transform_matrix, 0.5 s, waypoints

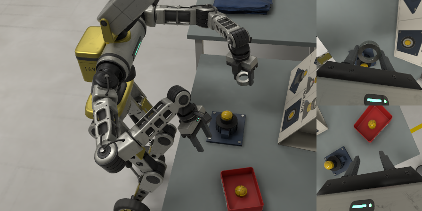R 427 -324 180, 38 -10 -92, -27 -96 -1, 57. L 527 11 170, 12 3 -99, 88 -46 10, 58. Base. Camera 596 -1172 1315, -24 64 -73, 97 24 -11
right matrix: 0.884 -0.267 0.384 0.427 -0.247 -0.964 -0.101 -0.324 0.397 -0.005 -0.918 0.180; gripper: 0.057
left matrix: 0.452 0.884 0.121 0.527 0.889 -0.458 0.026 0.011 0.078 0.096 -0.992 0.170; gripper: 0.058
base: 0.000 0.000 0.000

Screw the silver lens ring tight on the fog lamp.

right matrix: 0.857 -0.366 0.363 0.419 -0.337 -0.931 -0.142 -0.365 0.390 -0.001 -0.921 0.188
left matrix: 0.401 0.916 0.017 0.486 0.916 -0.401 0.003 -0.095 0.009 0.014 -1.000 0.147; gripper: 0.048
